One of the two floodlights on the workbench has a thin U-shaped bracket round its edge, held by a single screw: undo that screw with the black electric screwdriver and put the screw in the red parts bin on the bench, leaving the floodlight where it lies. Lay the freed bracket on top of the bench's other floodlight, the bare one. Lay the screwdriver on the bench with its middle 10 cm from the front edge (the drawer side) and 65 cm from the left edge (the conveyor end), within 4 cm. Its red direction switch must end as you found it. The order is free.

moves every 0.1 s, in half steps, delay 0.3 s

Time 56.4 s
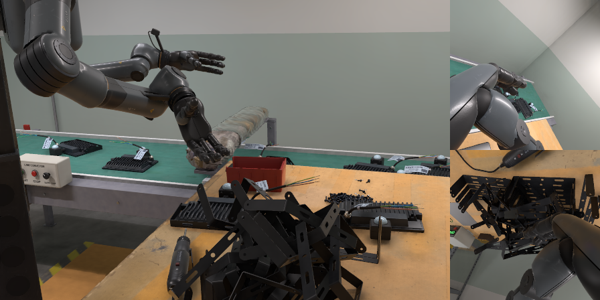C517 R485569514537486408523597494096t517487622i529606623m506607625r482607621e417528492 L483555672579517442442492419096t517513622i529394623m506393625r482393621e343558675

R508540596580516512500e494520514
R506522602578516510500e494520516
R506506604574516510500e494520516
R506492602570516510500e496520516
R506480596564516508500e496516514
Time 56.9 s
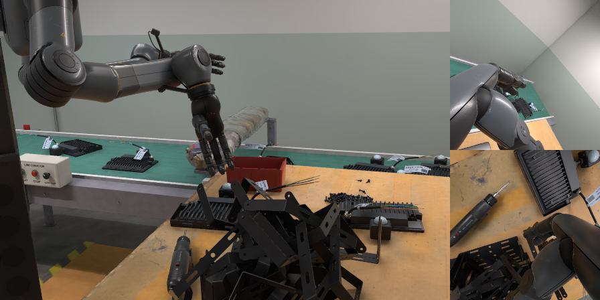C517 R489587536522556420511580559096t517487622i529606623m506607625r482607621e418535497 L483555672579517442442492419096t517513622i529394623m506393625r482393621e343558676

R506470586558514508500e494514512
R506466574552512508500e496514512
R504464562544510506500e496512510
R504466550536508504500e496510508
R504470540530506504500e496506506
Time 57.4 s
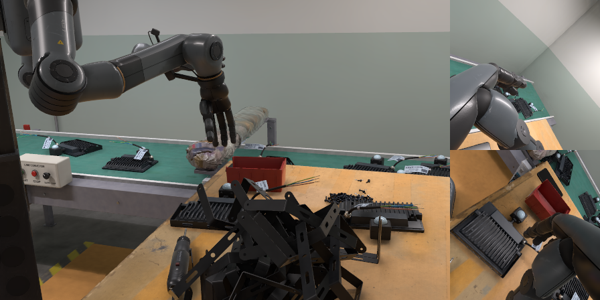C517 R489585564506594467517532593096t517487622i529606623m506607625r482607621e417540501 L483555672579517442442492419096t517513622i529394623m506393625r482393621e343558676

R502478528522506504500e498504504
R502486516512504502500
hold
R500498502502500500500
R500500500
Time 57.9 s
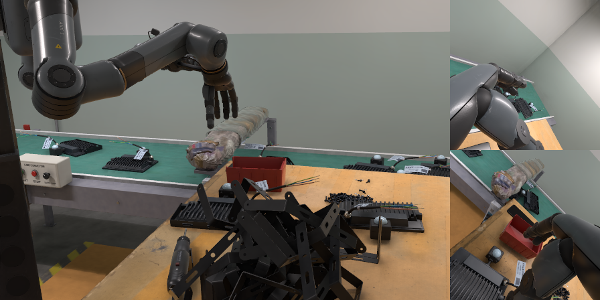C517 R490576578500600498523502597096t517487622i529606623m506607625r482607621e417542503 L483555672579517442442492419096t517513622i529394623m506393625r482393621e343558676

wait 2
Rt500498500i500502499m500501500
Rt500492496i501510495m500506497r500503499
Rt500484491i502517490m500511493r499508495
Rt500480487i502520486m500518487r498518488
Rt500484489i502518485m500518486r498519486
